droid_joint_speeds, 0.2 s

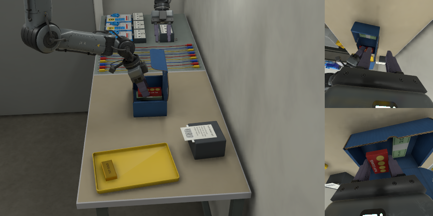R joints -9 7 -44 82 28 -53 21, 338 -68 87, 36 -2 -93, 4 100 0, 51. L joints 43 42 -74 81 -52 1 22, 436 149 210, -3 -55 -84, 100 -4 -1, 42. Torso joints 702. Base. Camera 254 -1438 913, 9 83 -56, 99 -11 0

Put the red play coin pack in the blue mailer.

[0.16, -0.23, 0.17, -0.81, -0.32, 0.53, 0.21, 0.47, 0.00, -0.01, 0.00, 0.00, 0.00, 0.00, 0.00, 0.56, 0.001, 0.000, 0.000, 0.00]
